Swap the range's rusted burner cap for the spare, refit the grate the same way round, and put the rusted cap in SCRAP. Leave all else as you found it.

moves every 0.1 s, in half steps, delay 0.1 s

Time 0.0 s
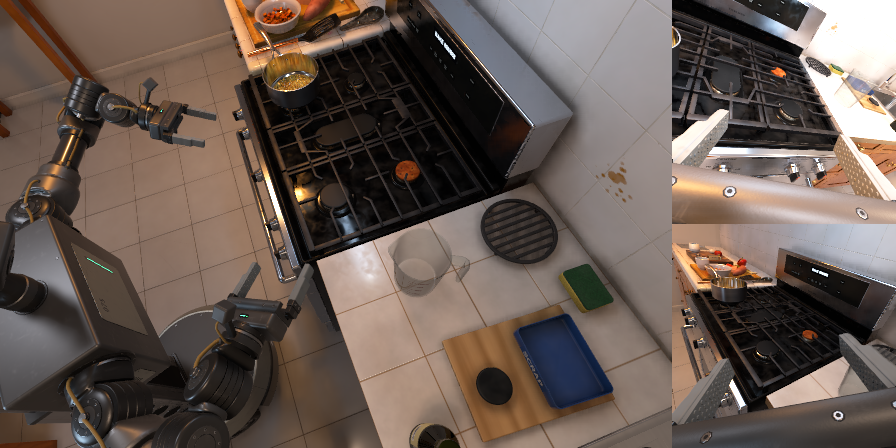C561 R460651313531522593590462479110e455666198 L401670415595531493500476403110e296681452

hold
R500496500 L500496500
R500488500e500488500 L500488500e500488500
R500476500e500474500 L500476500e500476500
R498462500e500460500 L500462500e498462500
R498452500e500452500 L498452500e498452500
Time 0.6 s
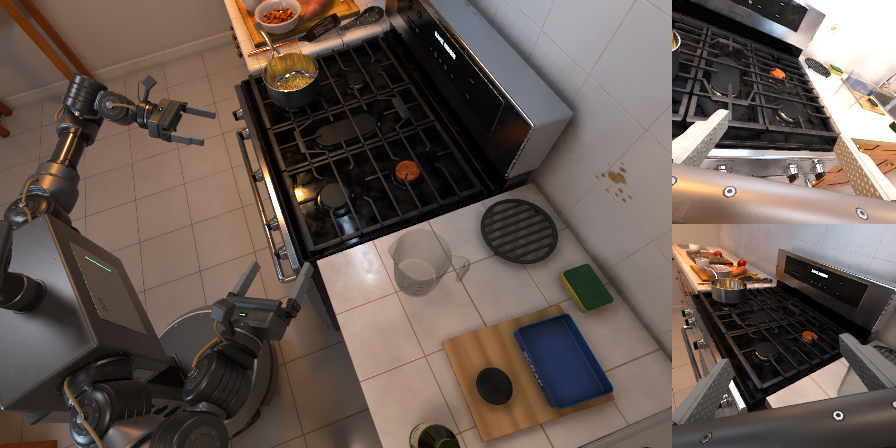C561 R460648313531522593590462479110e455661198 L401667415595531493500476403110e296677452

R500442500e501446502 L498442500e502444500
R500436500e503442505 L500436500e504440501
R500440500e501444504 L500438500e504442501
R500450500e500452502 L500450500e500452498
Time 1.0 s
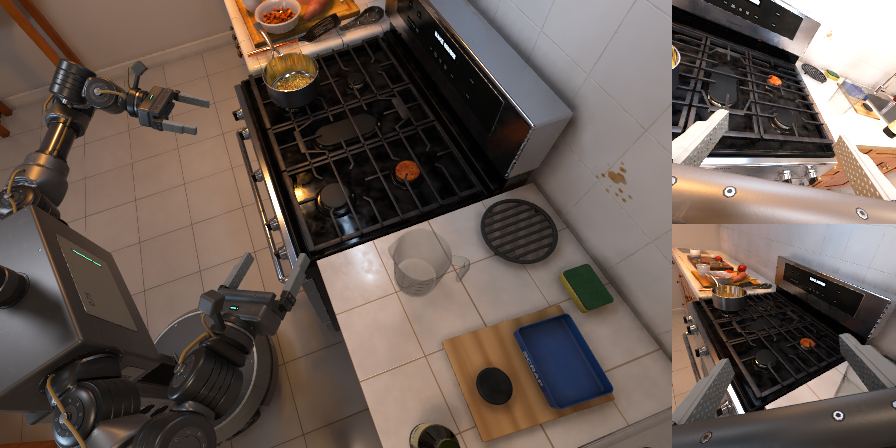C561 R460636313530522593590462479110e456650199 L401655415595531493501476403110e296666452

R500462500e500460500 L500462500e500462500
R500460500e500460500 L500462500e500460500
R500460500e500460500 L500460500e500458500
R500462500e499462498 L500460500e500462500
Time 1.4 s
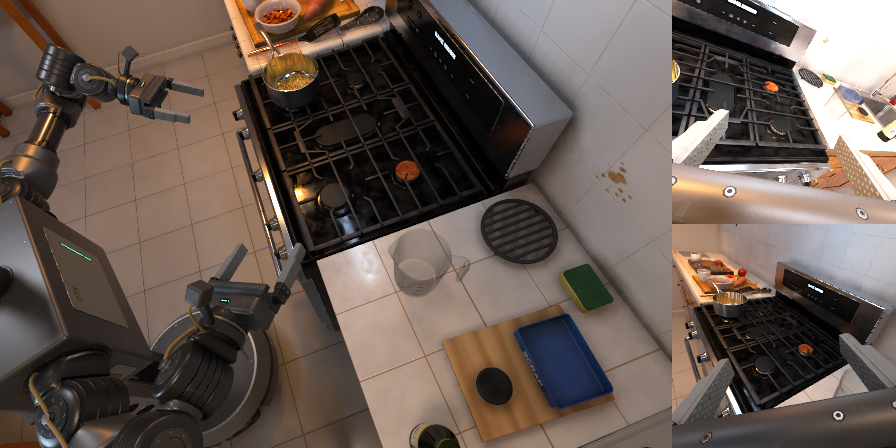C561 R460628313531522593590462479110e455642199 L401647416595531493501476403110e296658452

R498462500e500462500 L500462500e500464498
R500460500e500460500 L500460500e500460500
R500456500e502458500 L500456500e500456500
R500456500e500456500 L498454500e500454500
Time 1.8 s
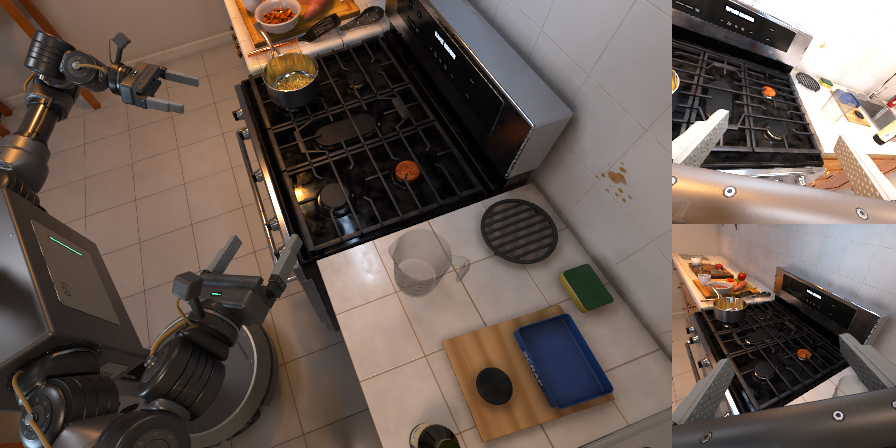C561 R460620313531522593590462479110e456635199 L401639416595531493501476403110e296650452

R500456500e500456500 L498458500e500458500
R500460500e499458498 L500460500e498460500
R500456500e500456500 L500458500e500456500
R500460500e499458498 L500458500e498456500
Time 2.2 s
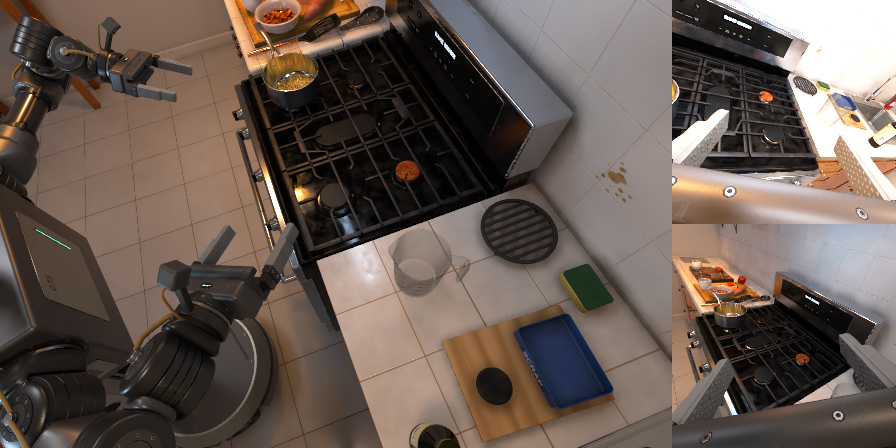C561 R460612313531522593590462479110e455626199 L401631416595531493500476403110e296642452

R500466500e497462495 L500466500e496464499
R499480498e498474493 L500478500e496474501
Re497486497
R500498500
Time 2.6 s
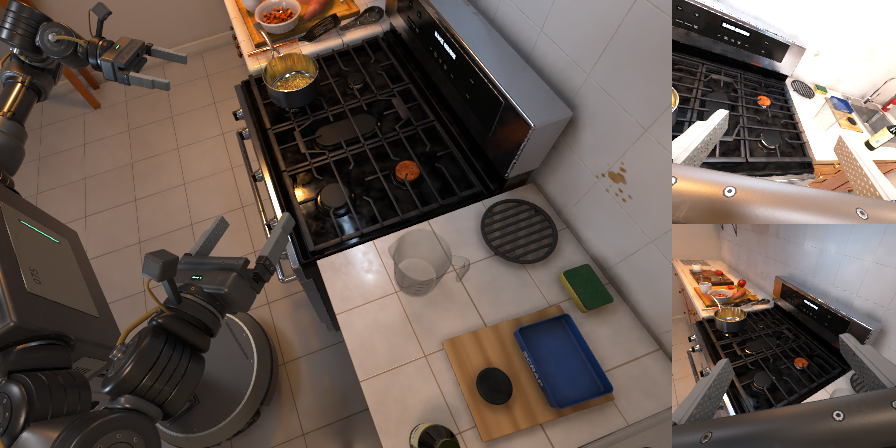C561 R459606313531522593590462479110e455620198 L401625415595531493500476403110e296636452

hold
hold
hold
hold
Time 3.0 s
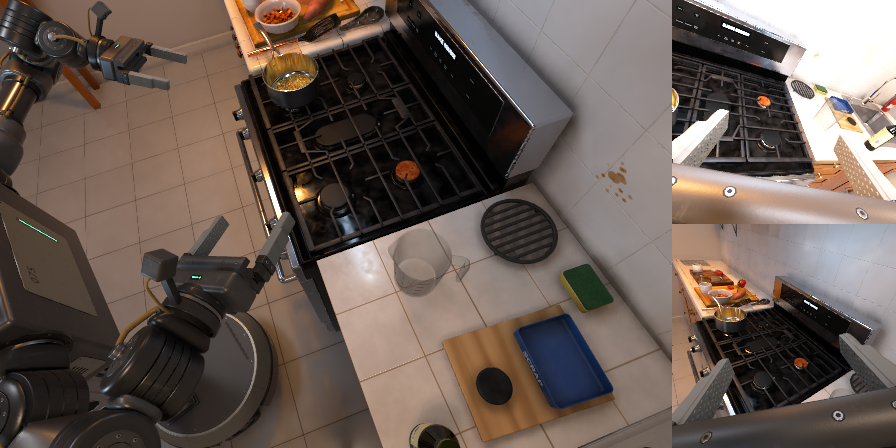C561 R460606313531522593590462479110e455621198 L401625416595531493501476403110e296636452

B507500508
L500500500 B520500523
R502502507 L503502505 B531501537
L507508512 B531501538
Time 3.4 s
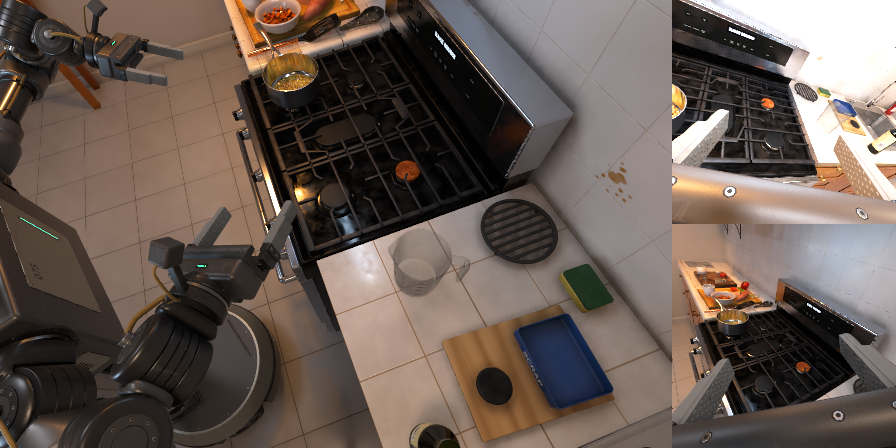C561 R463606322526522594591462484110e465621209 L399624422595531498506476403110e293636454

B521501525
hold
R487490480 L490488483
hold
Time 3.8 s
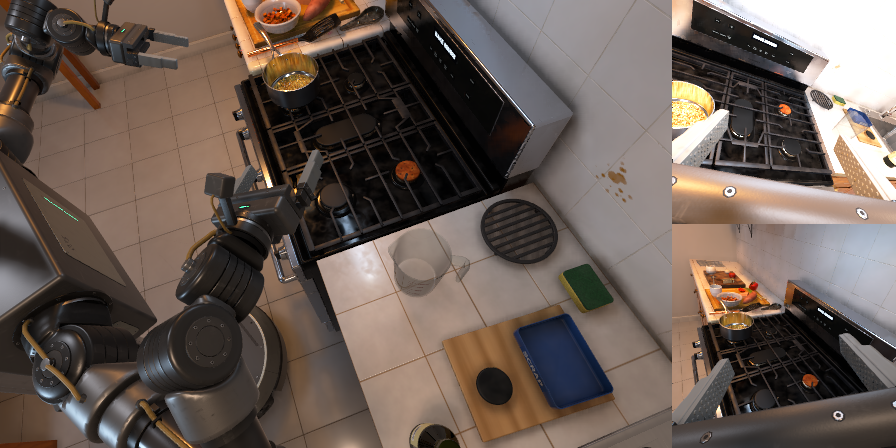C561 R467607335521523595592462488110e473621219 L398626431595531502510475404110e290637456

hold
R508506510
hold
hold
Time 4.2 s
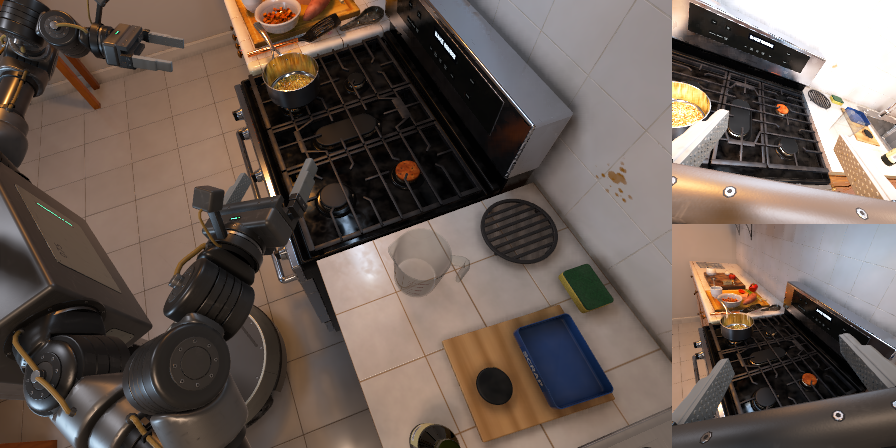C561 R467607334521523595592462488110e473621218 L399625431595531502510476404110e290636456

hold
hold
hold
R505502505500500500478 L505504503
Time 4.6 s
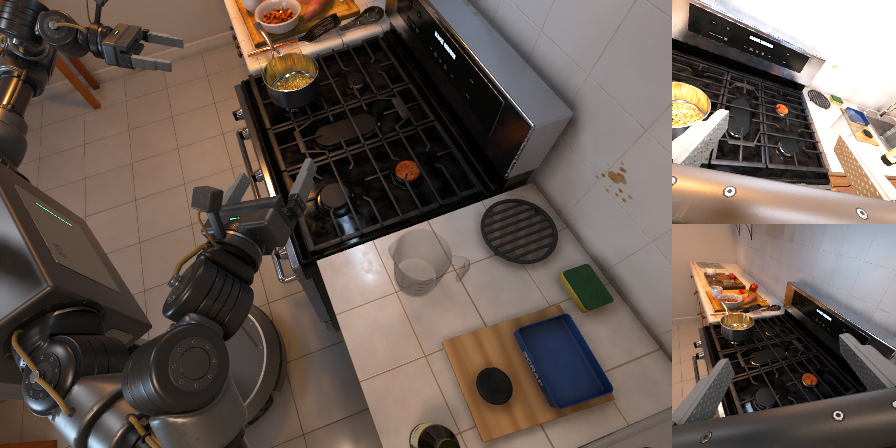C561 R466606333522522595592462488110e473621218 L398625429595531502510476403110e290636456

R508508510498502501500 L513510499500500502500
R514516516497504505500 L525518490499500504500
R527532530493506511500 L549534479500500508500
R544548546490508514500 L571554473499500510500
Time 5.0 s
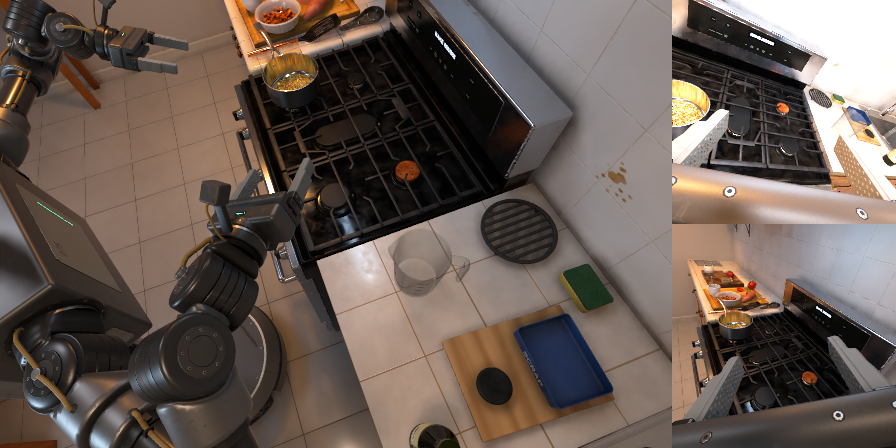C561 R469609336523525594593465487088e475621222 L403628428594533502510476404110e296637457

R554560557490510516500 L586566470499500512500
R558564562489514518500 L589570467499498512500
R554562561489516518500 L585568466501498513500e596500489
R553562559490516516500 L580568463503498513500e590498486
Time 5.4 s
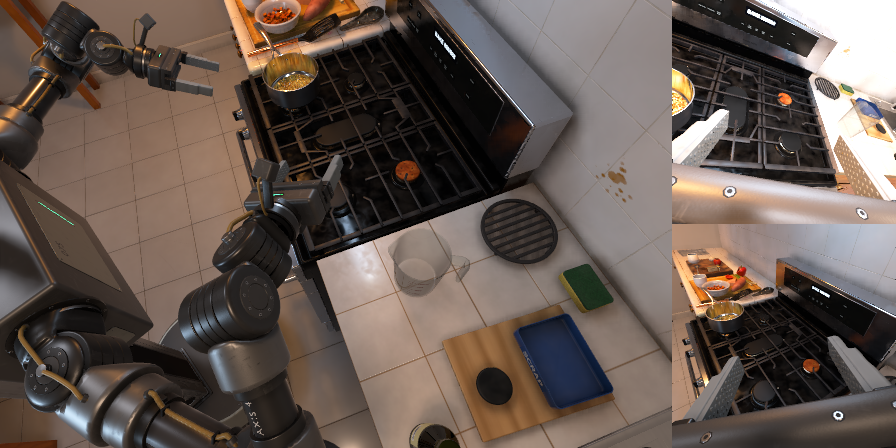C561 R480621348527535590595475482088e481623234 L420641422591541502513476404110e316640456

R553562559490516514500 L579570465502498515500
R554564561492516516500 L580572463502498515500
R554566563492516516500 L582574461502496515500
R554564561492518515500 L580574463504496516500
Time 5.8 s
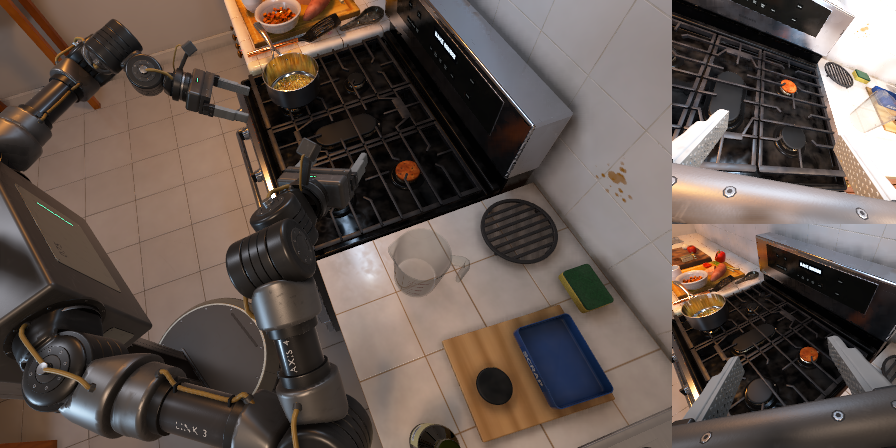C561 R490634360531544584595484473088e485626247 L436655415587550504517479404110e335643451

R553562559493518513500e513512569 L574574459504496516500
R551562558493518513500e510510567 L570576460504494517500
R549560560495518513500e507518568 L568576460506494518500
R551562560495520513500e504520571 L569578458505494520500
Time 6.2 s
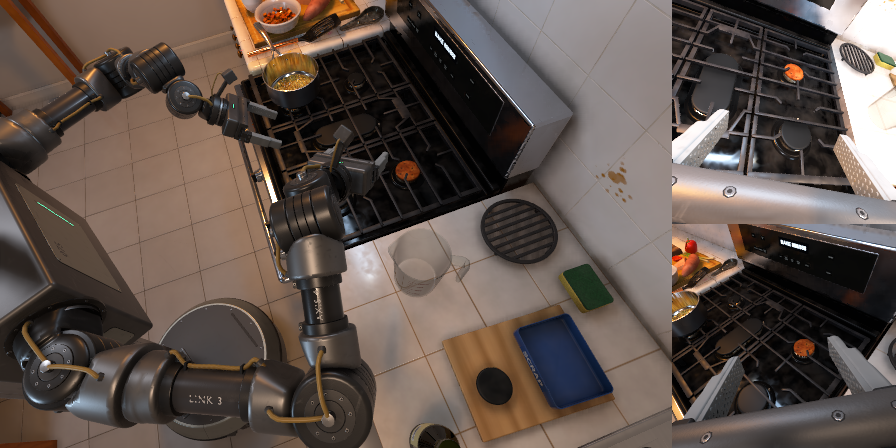C561 R500646372537551578592491463088e487629261 L450670407580560509522485404110e353646442

R553564561495520513500 L567580457505494520500
R551564560495520511500 L563584456505492522500
R549562560498518510500 L557586455506492524500
R545560557498518510500 L551584453506492526500
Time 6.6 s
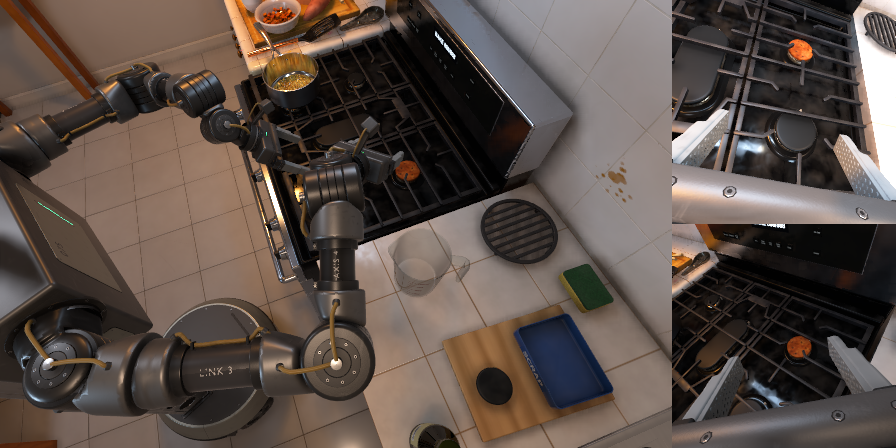C561 R510659384542557571587496451088e487634275 L463687399569570514528492404110e370648429

R541552550498516508500 L544576456504492524500
R533542541499514506500 L535566461503494521500
R524528529499510504500 L521546472502494517500
R512516518500506502500 L511528482501496511500
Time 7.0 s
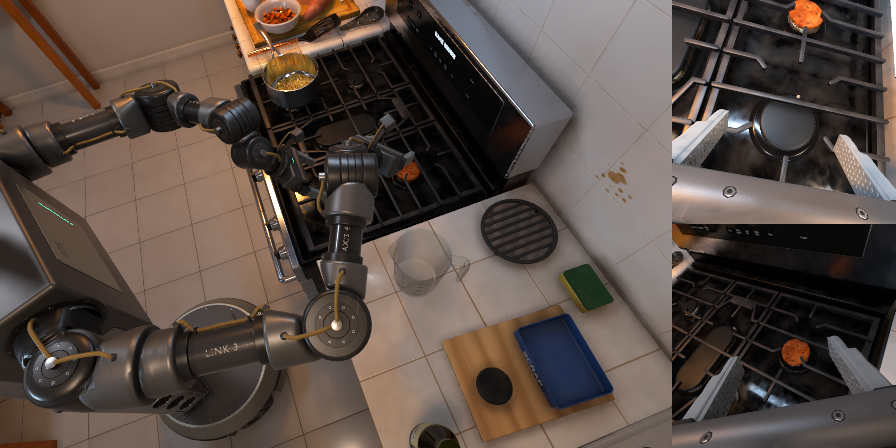C561 R517668392545560566583500444088e485637285 L470700391557580519533499406110e381649415

R504506509 L504512491
R501500502 L500504498500500502500
hold
hold
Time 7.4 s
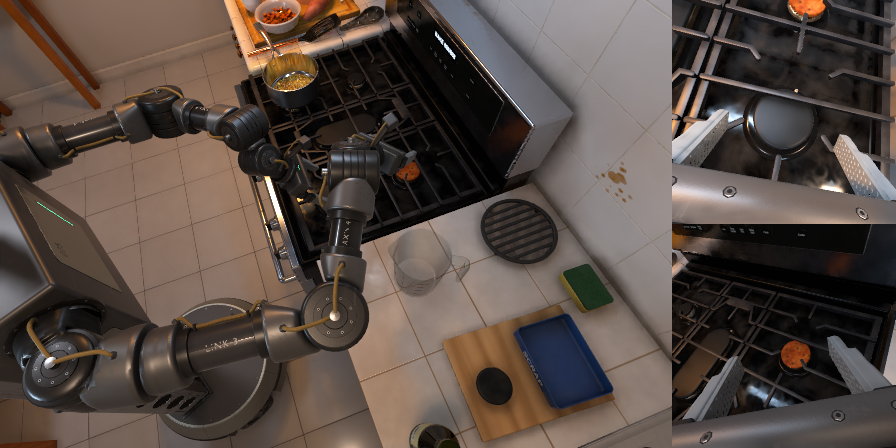C561 R517669393546560565582500443088e485637287 L471702390555581519534500406110e383649412

hold
L508510502499500504500
L517520504498500508500
L528536505497500512500
L533544508497500512500
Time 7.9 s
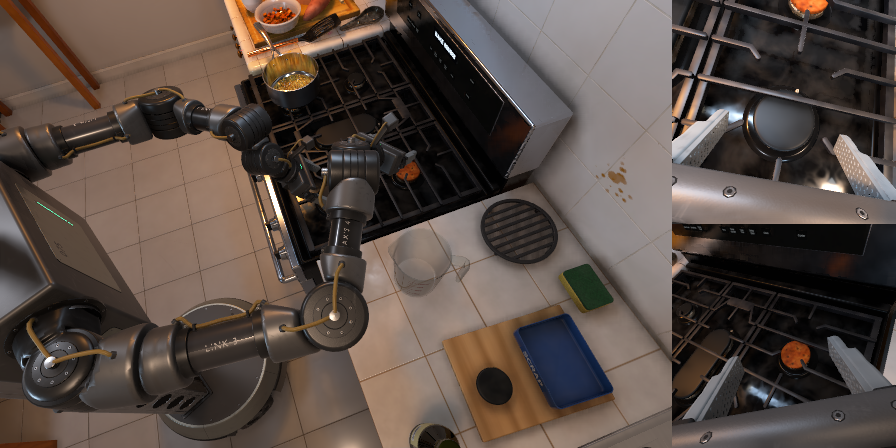C561 R517669393546560565582500443088e485637286 L473704391552583519534500406110e385648409

L533548508496500509500
L529544509497500505500
L523536508500500500500
L517530506503500497500
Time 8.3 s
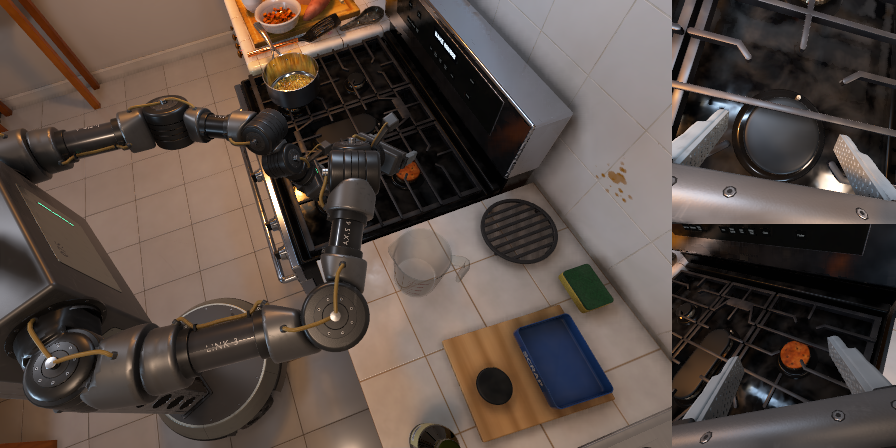C561 R518669393546560565582500443088e485637286 L479713392547587517534500406110e389650401

L515524504505500489500
L514518503504500485500
L509512504504500485500
L505504503503500488500
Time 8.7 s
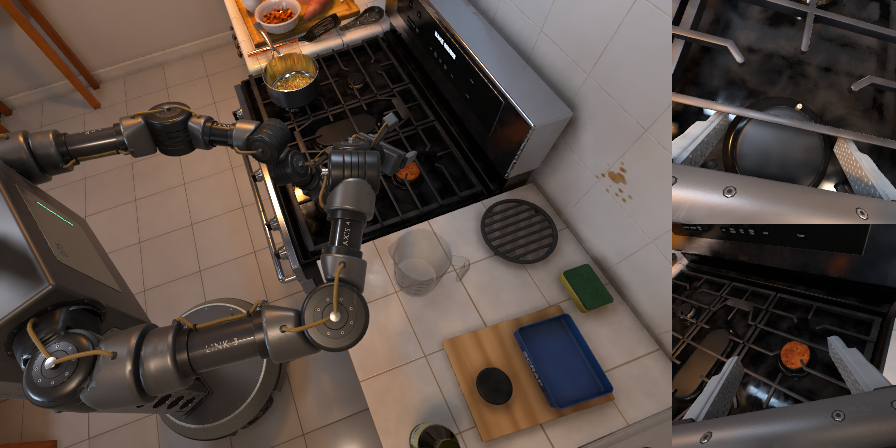C561 R518669393546560565582500443088e485637286 L482718393553582519534500406110e387654403

hold
hold
hold
hold
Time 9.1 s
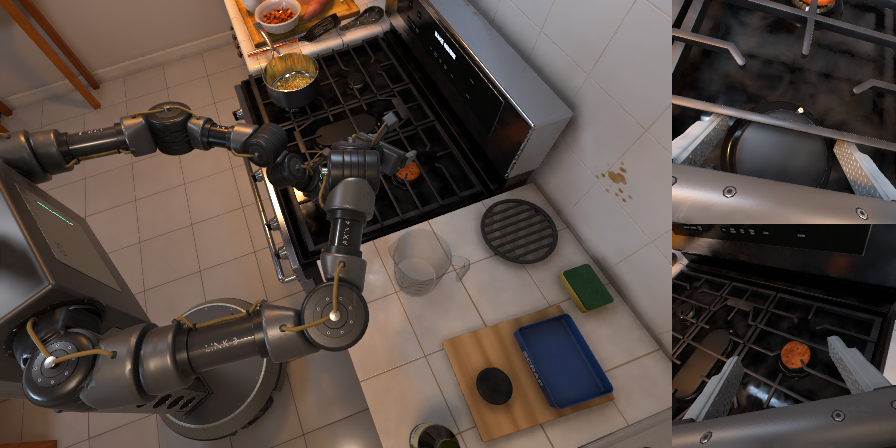C561 R517669393546560565582500443088e485637286 L483718394556580520534500406110e386655404

L504498501505500487500
L506496501508500477500
L502494500508502475500
L500490498505502481500
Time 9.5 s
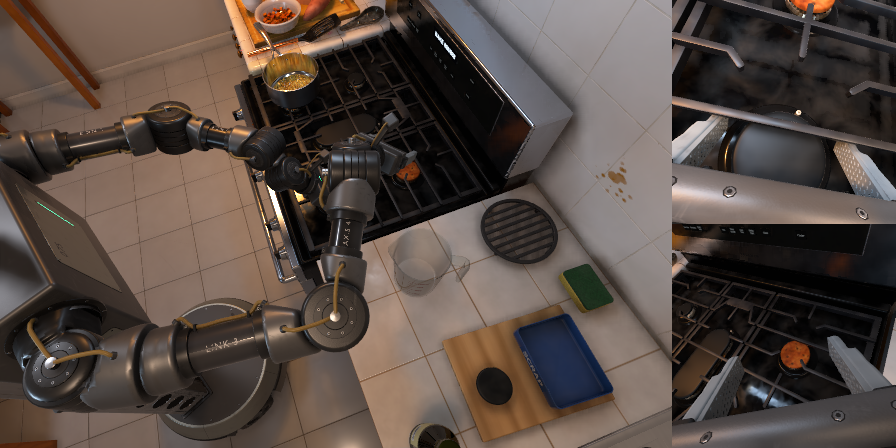C561 R518669393546560565582500443088e485637286 L484718394563574523534500406110e383658409

L499488498504502485500
L499486496504504485500
L498482493503504482500
L496476491503506480500
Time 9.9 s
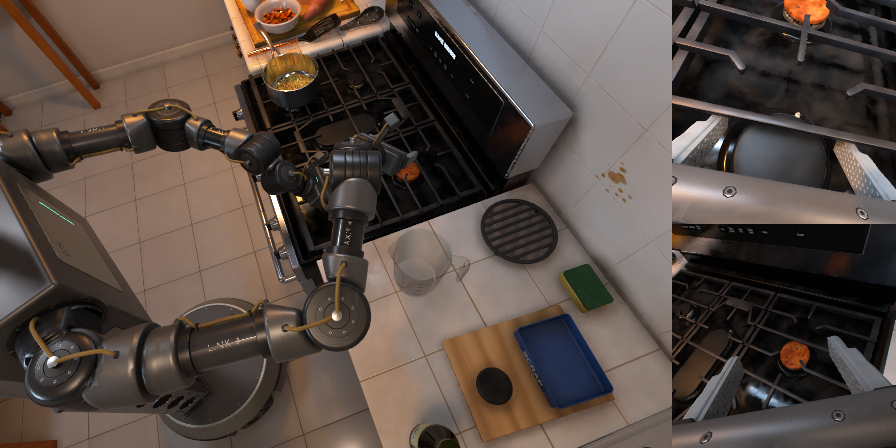C561 R518670393546560565582500443088e485637286 L484718394566571524534500406110e382658410

L497470489
L497464489504506478500
L501452490504506476500
L504436493
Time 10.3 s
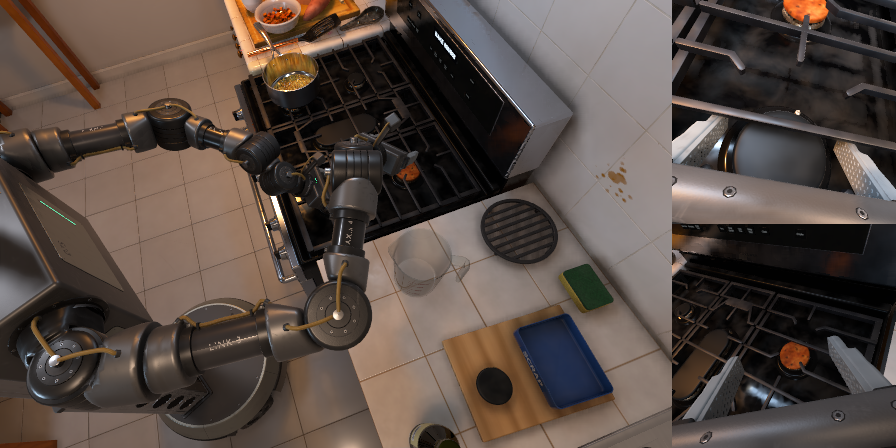C561 R518670394546561565582500443088e485637286 L482718393567571523533500406110e381659411

L508416494505504474500
L511402497
L511394499508500469500
L502394507509500471500
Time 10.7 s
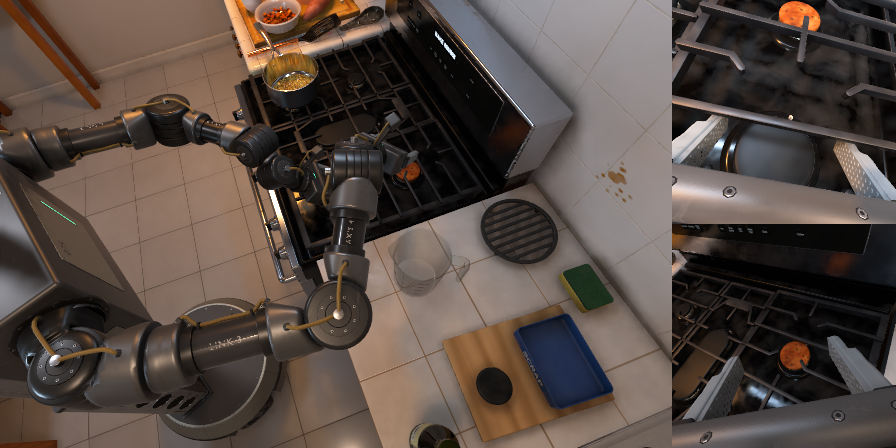C561 R518670394546561565582500443088e485637286 L484708392567571522533498406110e382653412

L493400527512496470500
L483406551512494468500
L467426582513488466500
L458440601511484466500
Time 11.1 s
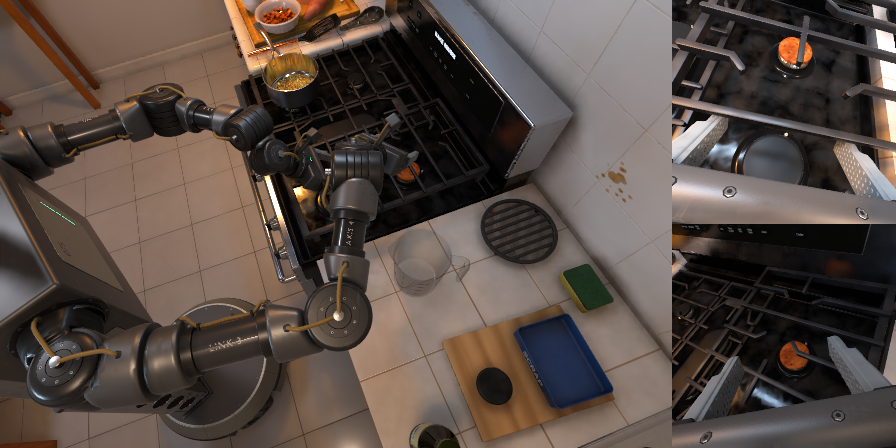C561 R519670393546561565582500443088e485637286 L482695398568568526535500406110e380648418

L453454612511480466500
L453458610508480467500
L456462600508482469500
R495494495 L459464589507484471500
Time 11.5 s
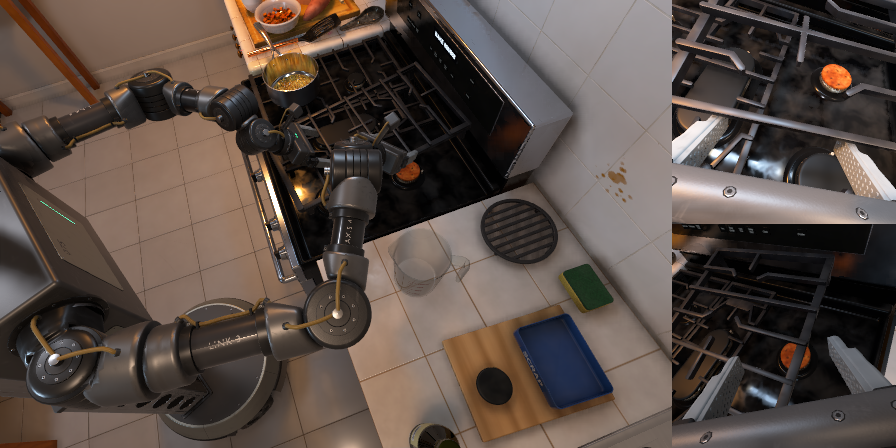C561 R518670394546561565582500443088e485637287 L472692419569563536546501411110e369648430

R498504500502502499500 L468464570509486473500
R501516504502504499500 L471466557510490476500
R509540515502508499500 L478470538512494478500
R518560525503508497500 L482472522514498479500
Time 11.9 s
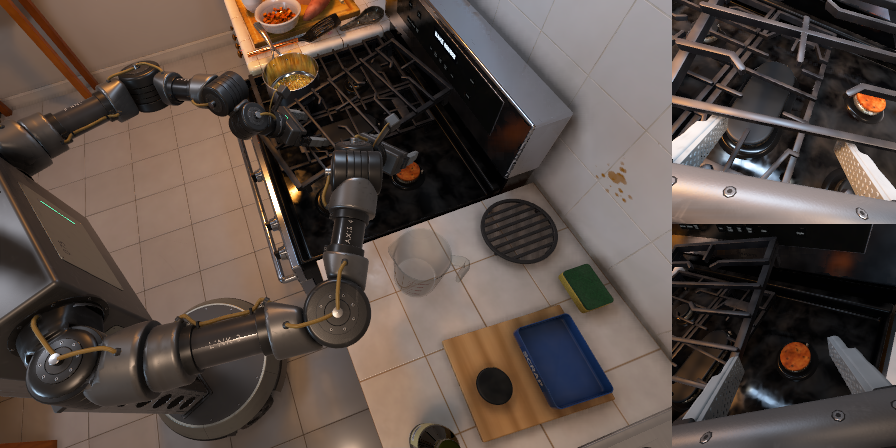C561 R519673395547560565581500441088e484640288 L467691432567562541554497416110e363648435

R521576532503508497500 L487474509
R523582531503510497500
R521584530502508499500
R520580528502506499500
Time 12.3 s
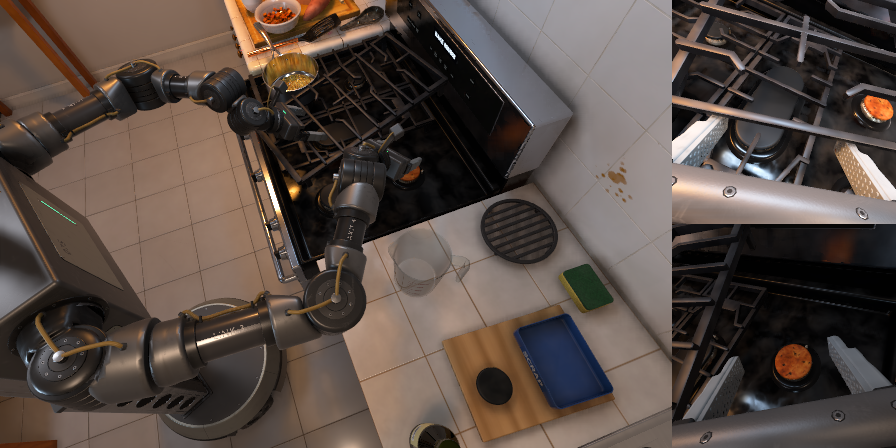C561 R525689402551559562577500436088e481649296 L466691435567561542555497417110e362648436

R517570523500504498500
R510558517500504498500
R506538510
R500522502 L492472498
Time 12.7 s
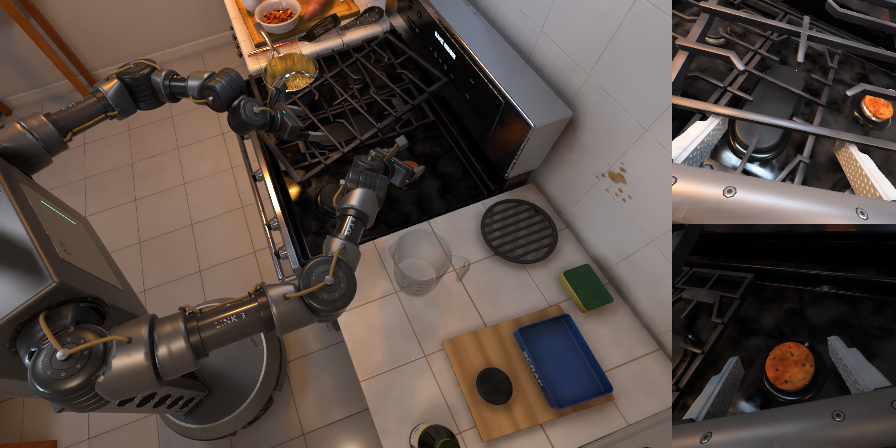C561 R529704408553559561575500434088e477655303 L466691435567561542555497417110e362648436

R499504498
hold
hold
hold
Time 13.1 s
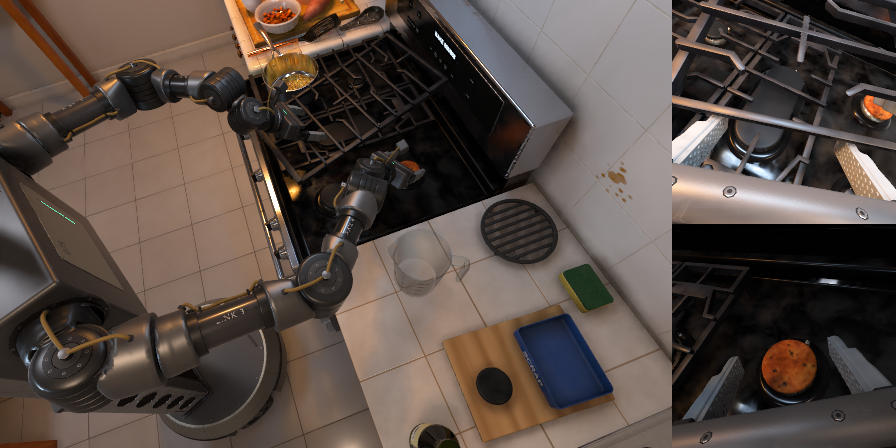C561 R529706408553559561575500434088e476656304 L466691435567562542555497417110e362648436

hold
hold
R494490492
R492488492
R490486491
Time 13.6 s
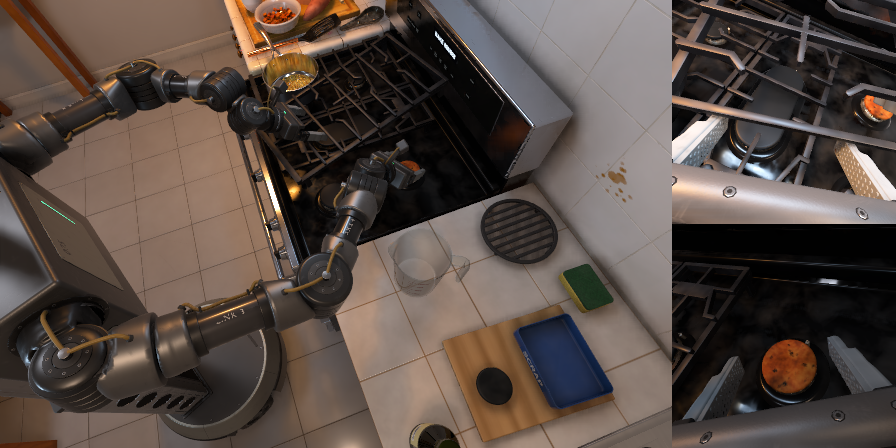C561 R529706408553559561575500434088e476656303 L466691435567562542555497417110e362648436

R489486493
hold
hold
hold
R500504500
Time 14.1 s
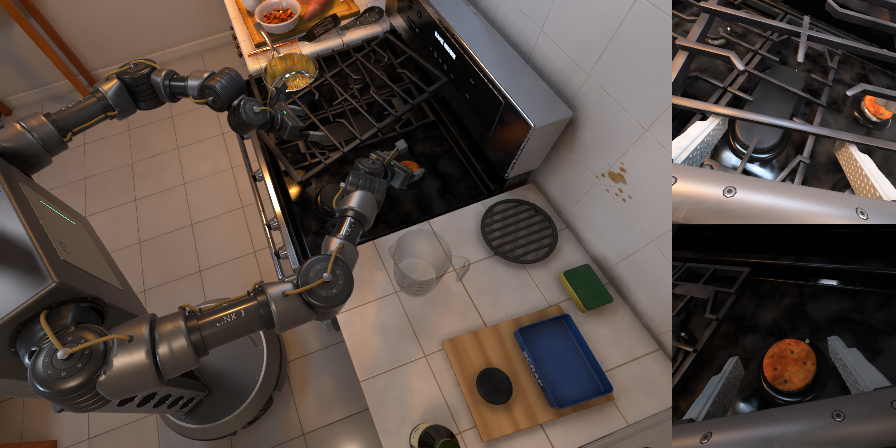C561 R529705408553559561575500434088e477655303 L466691435567562542555497417110e362648436

R504516507
R507530512
R505534512
R502532507
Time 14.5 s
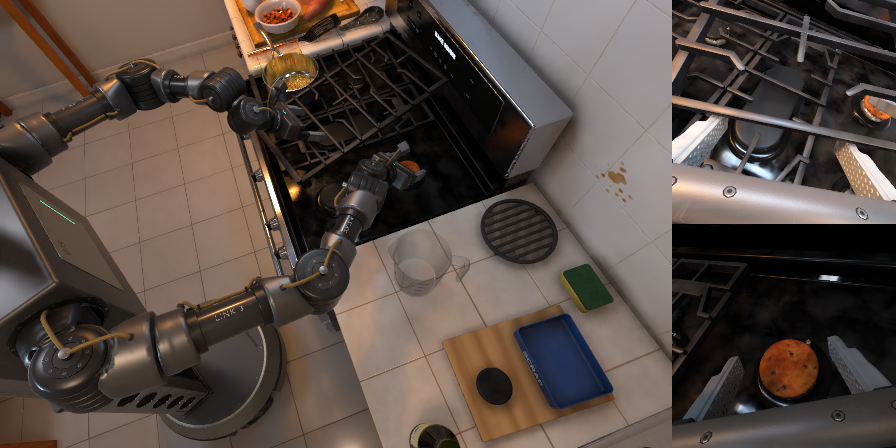C561 R531711411553559561575500434088e474658308 L466691435567562542555497417110e362648436

R500522500
R497508495
hold
hold
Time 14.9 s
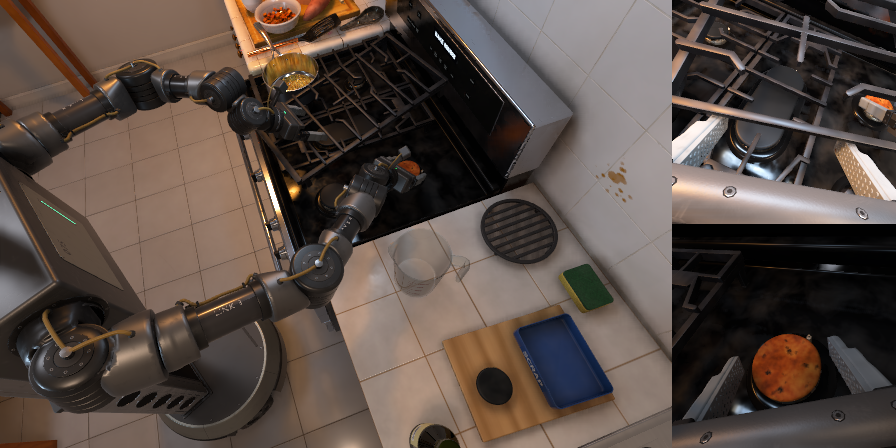C561 R532715411553559561575500434088e472660310 L466691435567562542555497417110e362648436

R493492496500500500460
R493492496500500500460
R493490496500500500460
R495490495502500499460
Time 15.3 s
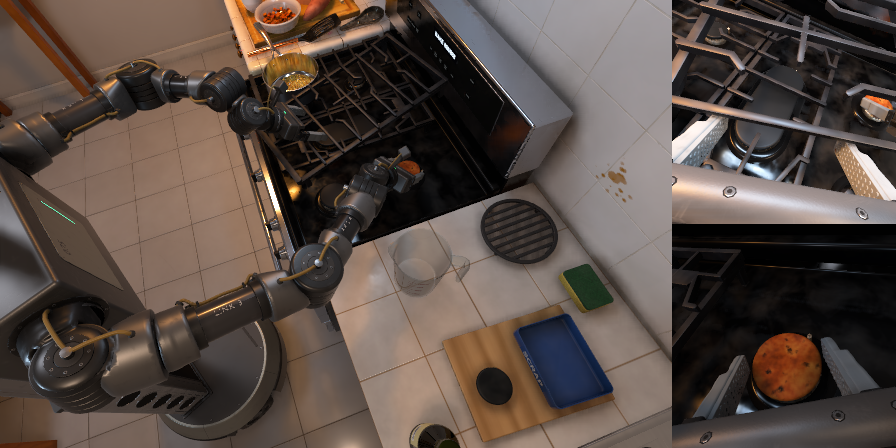C561 R531716411553559561575500434069e472660310 L466691435567562542555497417110e362648436

R495490497502500499490
R495490497502500500490
R495490497500500500490
hold
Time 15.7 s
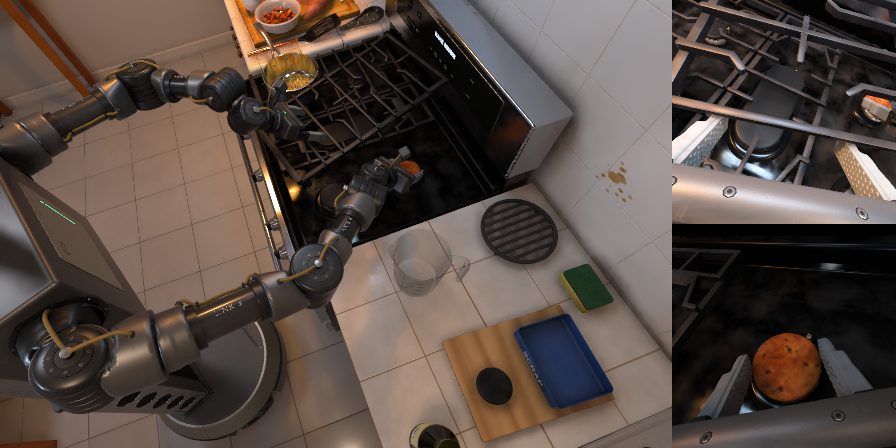C561 R531716411553559561575500434069e472660310 L466691435567562542555497417110e362648436

hold
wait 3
R495478497
R493460494
R485432480502498499500
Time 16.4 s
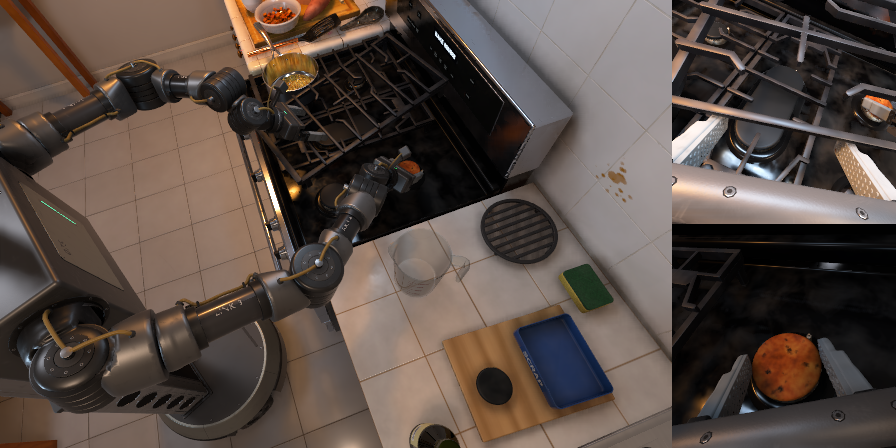C561 R532714412553559560575500434069e472659310 L466691435567562542555497417110e362648436

R472414458
R458422429502496499500
R448438412502496499500
R443460399500496498500
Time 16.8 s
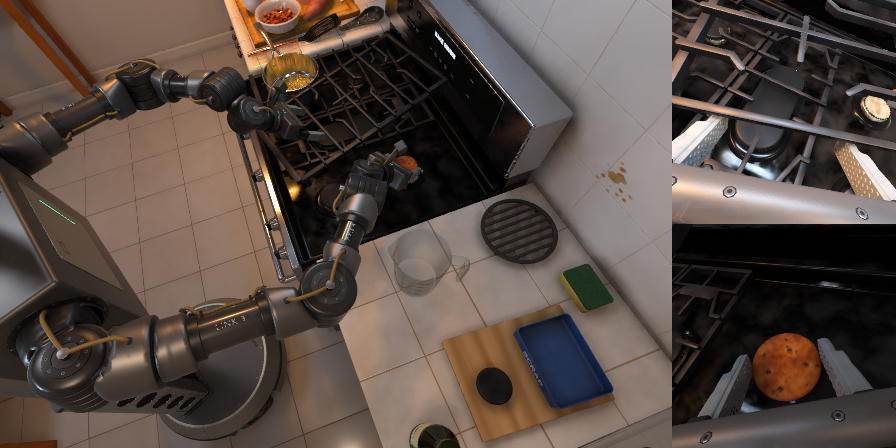C561 R525700401553558562576500435069e481654293 L466691435567562542555497417110e362648436

R442470396500496500500
R440478396500496500500
R439482393
R439486391e508492395
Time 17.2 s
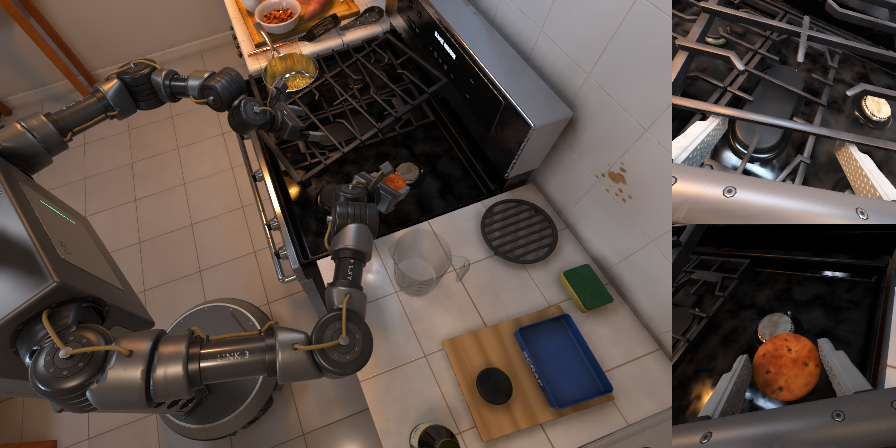C561 R515696382551558564578500437069e484654272 L466691435567562542555497417110e362648436

R441490390e503488400
R441496390e498486402
R441496390
R443500391500502500500
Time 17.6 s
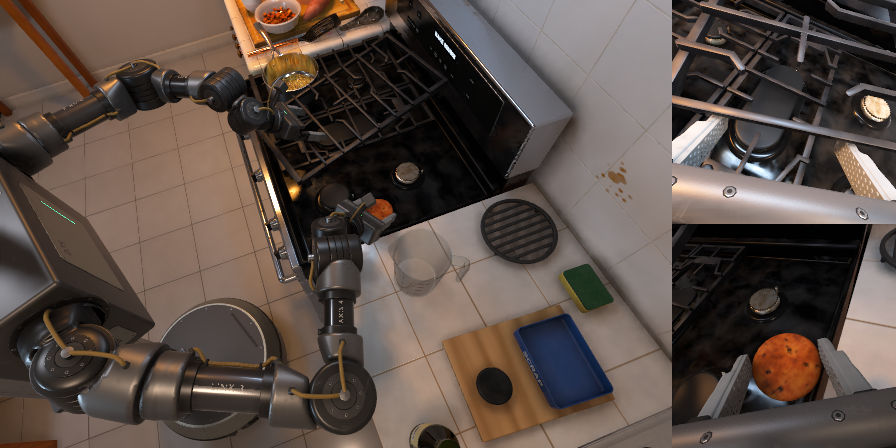C561 R505696362551558564578500437069e484651254 L466691435567562542555497417110e362648436

R444506387500504500500
R445516391500506502500
R450526396498506501500
R459540417498506500500
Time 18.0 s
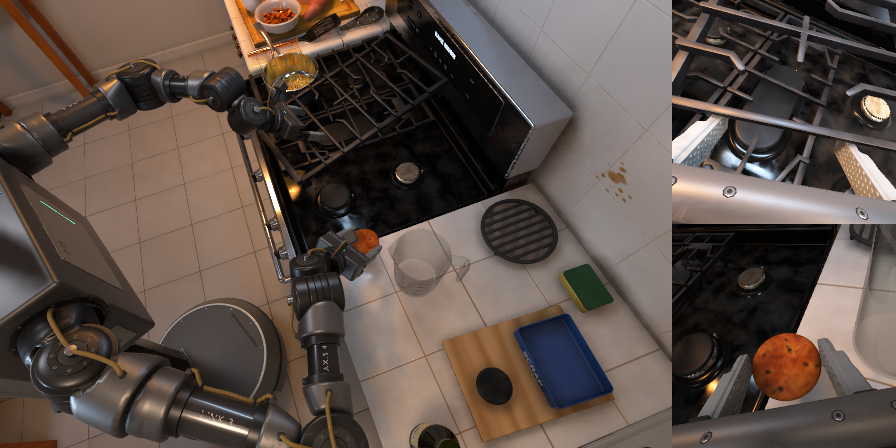C561 R496699342553558562576501435069e480651236 L466691435567562542555497417110e362648436

R472546441
R483542469500502500500
R489530485
R493520494
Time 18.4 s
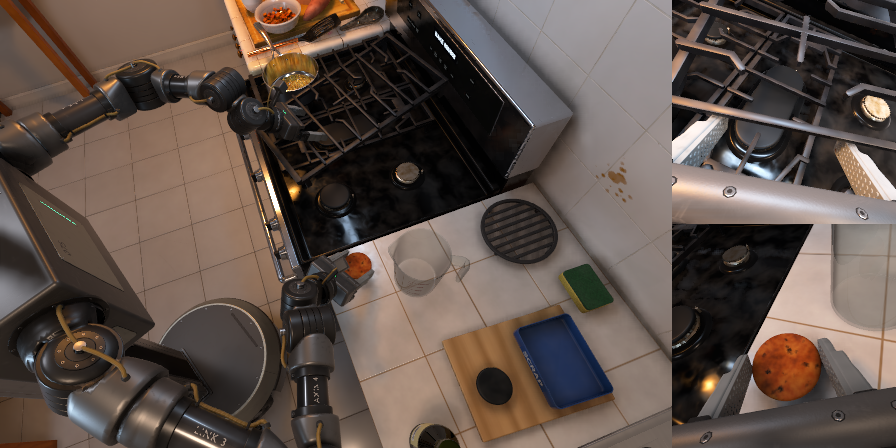C561 R493708335554559560574500433069e476655229 L466691435567562542555497417110e362648436

R493514494
R493506494
hold
hold
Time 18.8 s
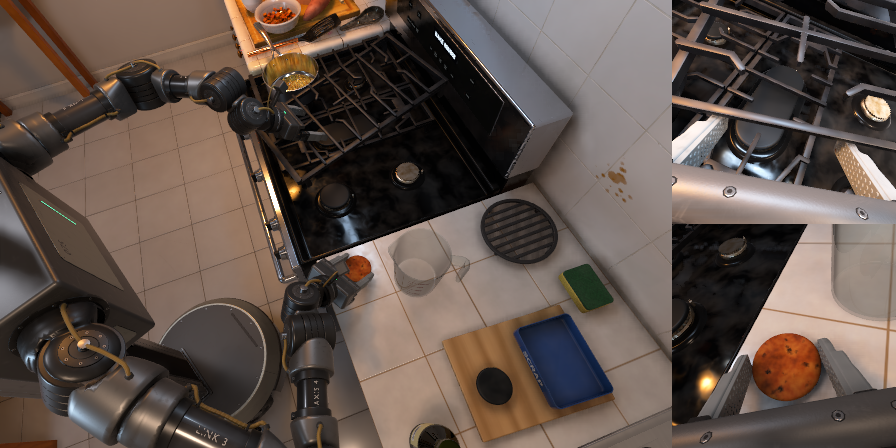C561 R493710335554559560574500433069e475657228 L466691435567562542555497417110e362648436

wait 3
R495494497
R495496497
hold
R493496496
hold
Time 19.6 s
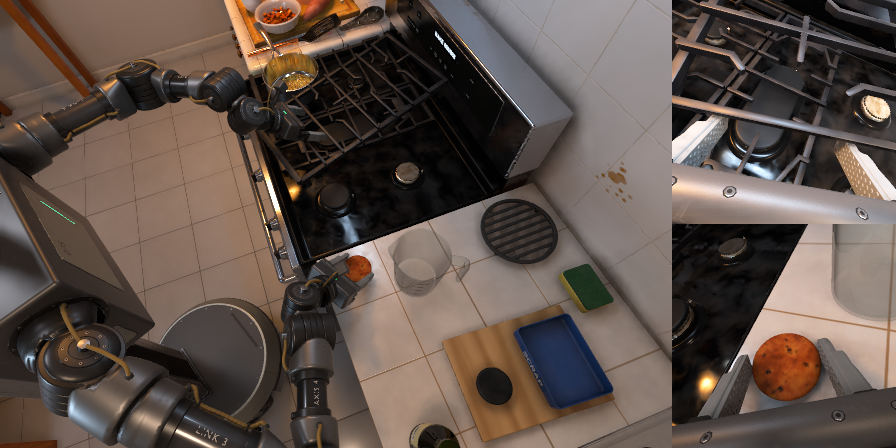C561 R493710335554559560574500433069e475657228 L466691435567562542555497417110e362648436

hold
R493496496500500500517
hold
hold
R495496495
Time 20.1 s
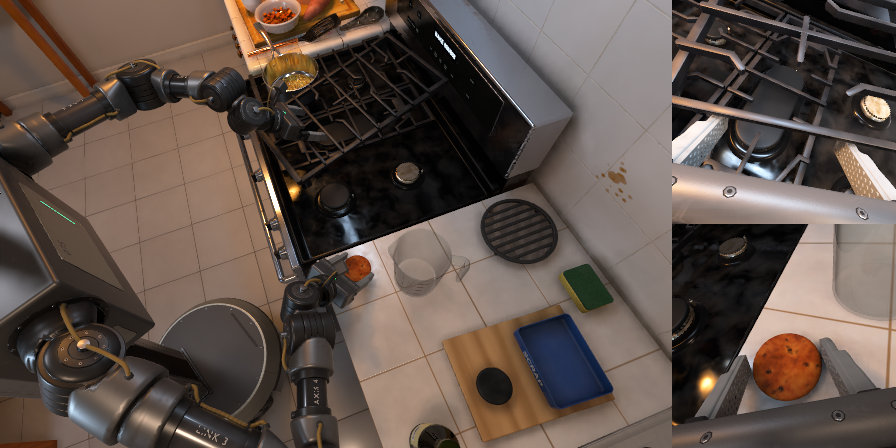C561 R493710335554559560575500433086e476657229 L466691435567562542555497417110e362648436

hold
hold
R497488495
R495472495
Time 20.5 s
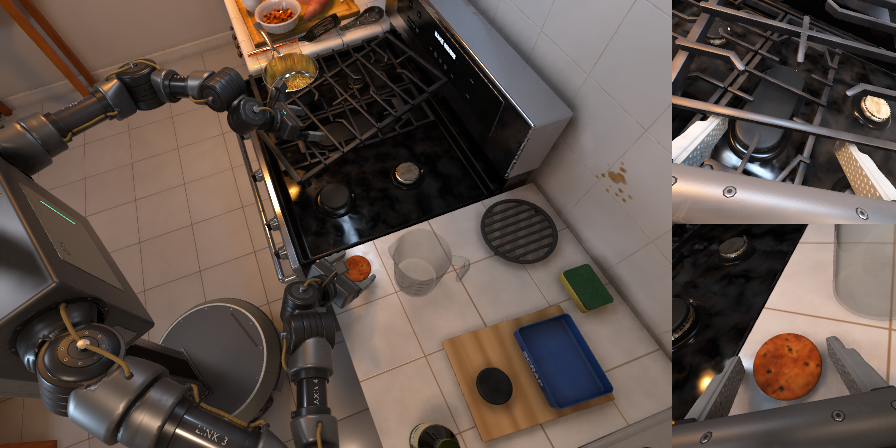C561 R493710335554559560574500433086e476657229 L466691435567562542555497417110e362648436

R500450484502504499500
R507430463500510500500
R521428433500518500500
R536440408500526500500
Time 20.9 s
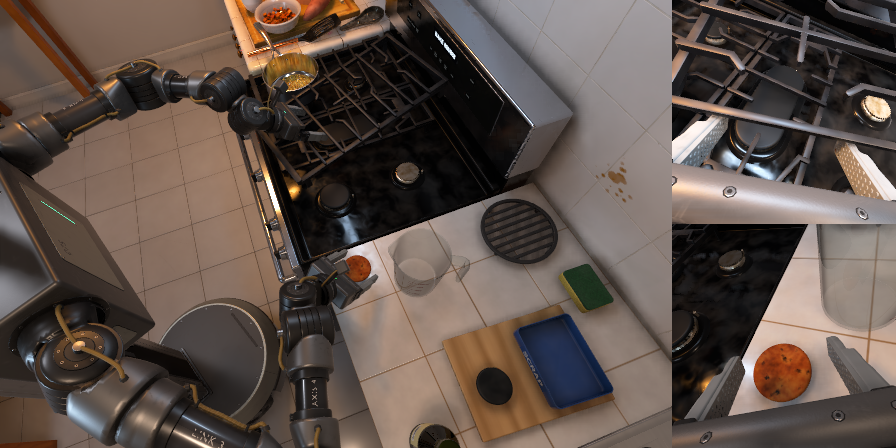C561 R496700330557559557570500429086e476649226 L466691435567562542555497417110e362648436

R546462392500534500500
R556476386500538502500
R561486390498540501500
R569490394498540500500
